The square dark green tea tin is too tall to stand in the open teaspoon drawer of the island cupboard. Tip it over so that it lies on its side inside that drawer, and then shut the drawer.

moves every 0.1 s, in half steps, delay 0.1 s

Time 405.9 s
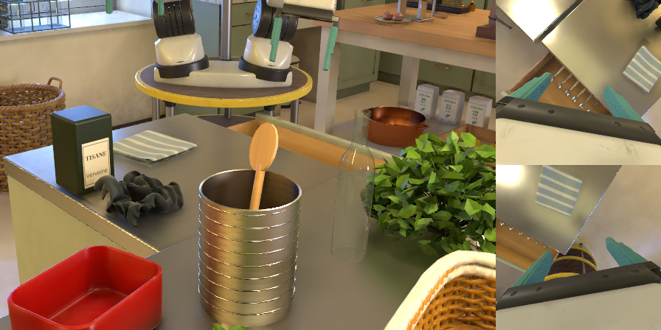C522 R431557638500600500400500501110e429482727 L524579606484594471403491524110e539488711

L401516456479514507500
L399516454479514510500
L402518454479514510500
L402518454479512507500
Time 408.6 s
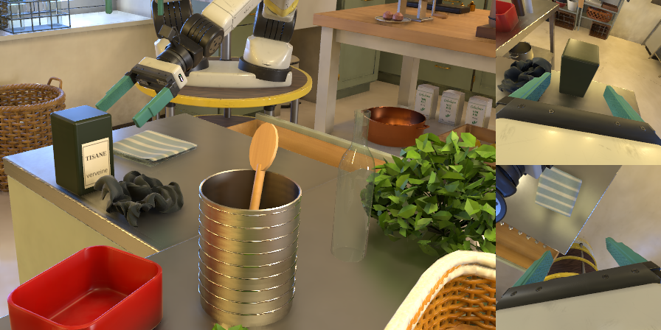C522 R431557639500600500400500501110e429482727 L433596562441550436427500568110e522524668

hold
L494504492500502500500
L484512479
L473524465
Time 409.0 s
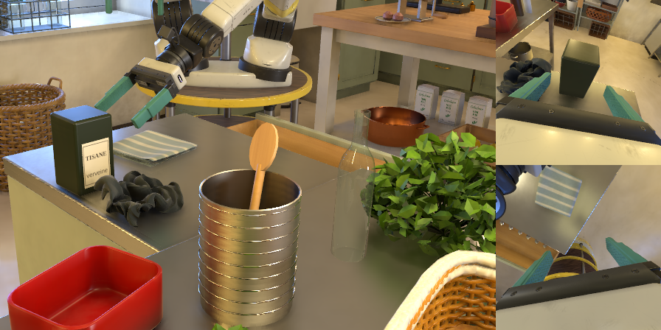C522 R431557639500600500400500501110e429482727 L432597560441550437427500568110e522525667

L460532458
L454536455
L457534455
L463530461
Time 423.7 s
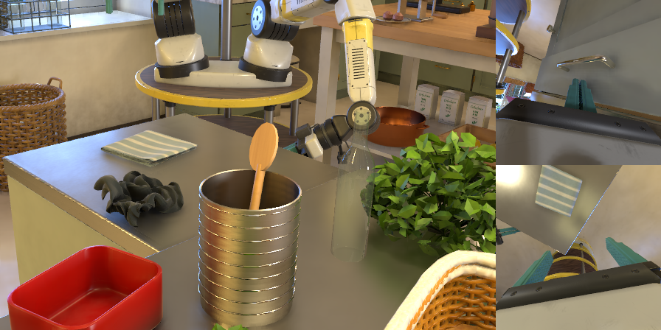C522 R431557639500600500400500501110e429482727 L509645624414550509490500400003e559539669

L491498494
L494498497
L494498497
L493498496
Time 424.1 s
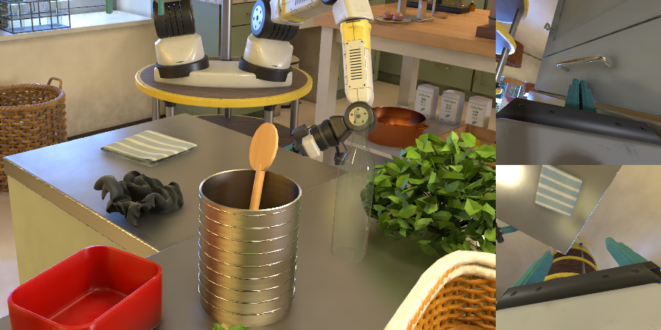C522 R431557639500600500400500501110e429482727 L508645622414550508490500400003e558540668

L494498497
L494498497
L493498496
hold
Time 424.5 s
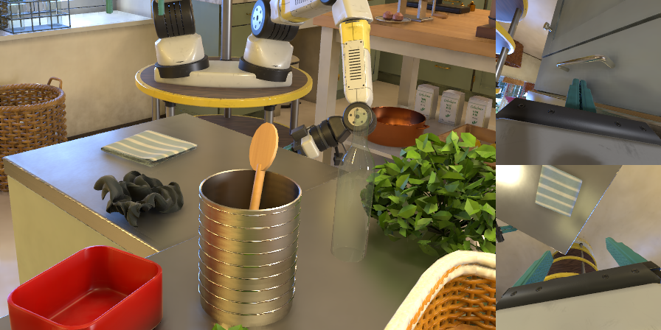C522 R431557639500600500400500501110e429482727 L507645622414550509490500400002e557540667

hold
L504498507
L517496520500500500540
L537490539500500500540
L551482553500500500540
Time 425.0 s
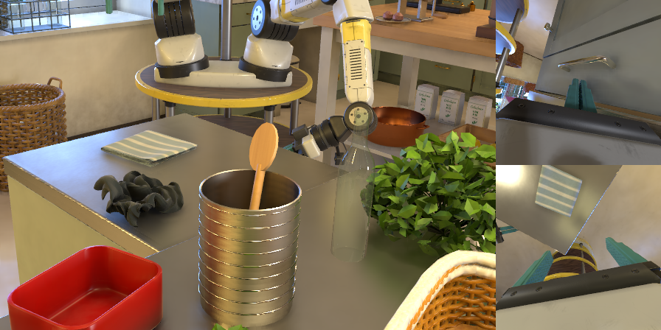C522 R431557638500600500400500501110e429482727 L509645623414550509490500401003e558539668

L557470559500500500540
L557462559500500500540
L553458555500500500540
L544458546500500500540
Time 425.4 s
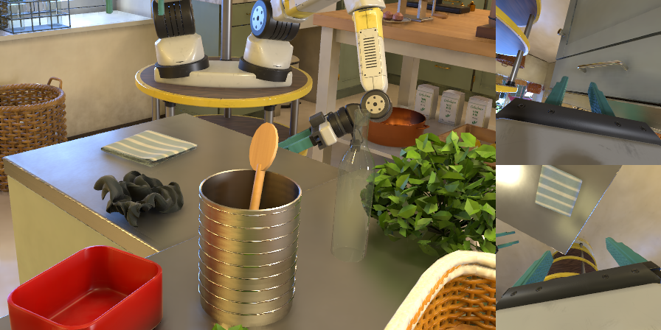C522 R431557639500600500400500501110e429482727 L521639635414550508490500400043e565531676

L533466535500502500540
L521474524501502501537
L511486511
hold
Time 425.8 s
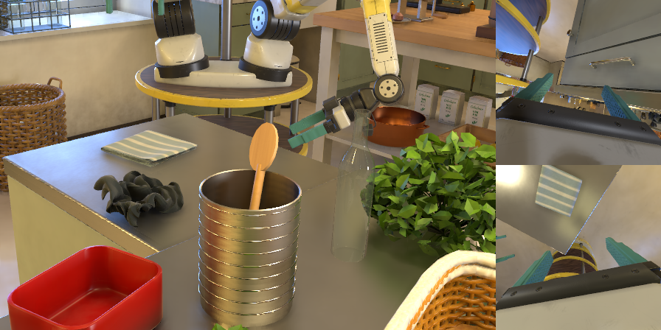C522 R431557639500600500400500501110e429482727 L528632643414550508490500400110e567524682

hold
hold
L497498503
hold
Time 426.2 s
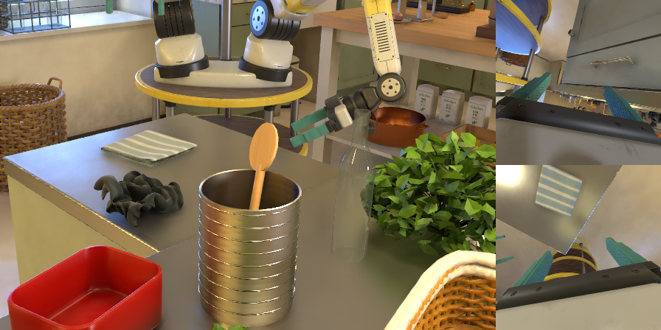C522 R431557638500600500400500501110e429482727 L529632643414550508490500400110e568524682

hold
hold
hold
hold
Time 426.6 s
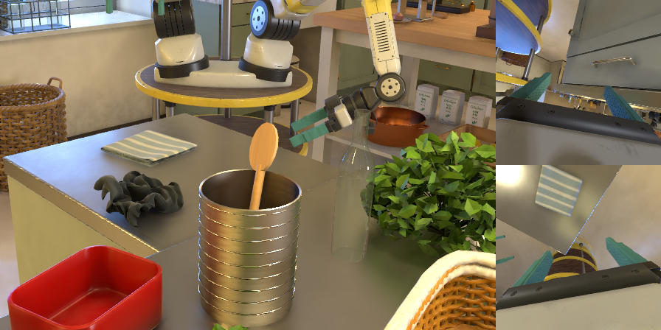C522 R431557639500600500400500501110e429482727 L529632643414550509490500400110e567524682

hold
hold
hold
hold
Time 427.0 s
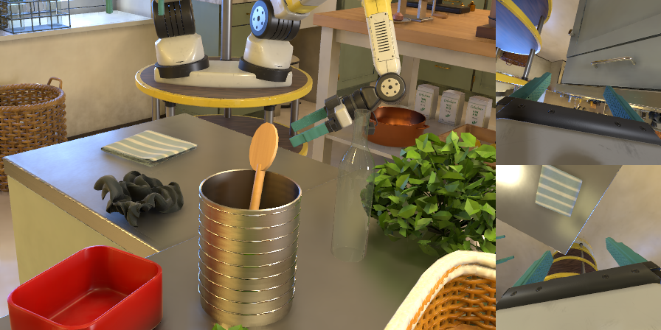C522 R431557639500600500400500501110e429482727 L529632643414550509490500400110e567524682

done
